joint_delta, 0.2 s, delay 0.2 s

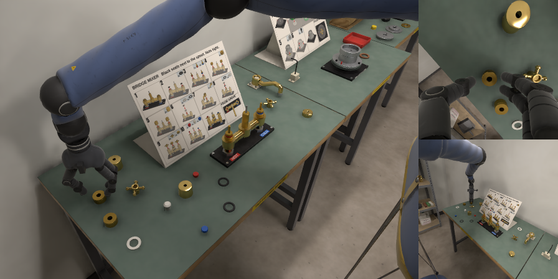R joints 86 -4 -122 52 -62 16 -65, 912 119 54, 0 1 -100, -80 -59 0, 50, tips 0 -37 176, 15 35 178, -15 35 178. Torso joints 892. Camera 313 507 844, 34 -64 -69, -88 -47 0

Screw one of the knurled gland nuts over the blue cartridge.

R472489488468517497490500t500500500i500500500m500500500 T509
